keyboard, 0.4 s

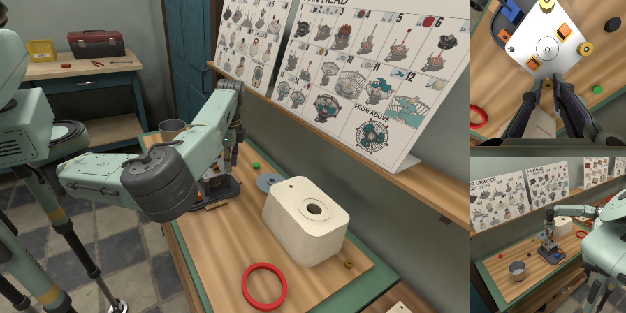R -4 478 626, 0 100 0, 30 0 95, 20. Base. Camera 615, 2 58 81, 100 -3 0

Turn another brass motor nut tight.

> d1 f1 e51 x6
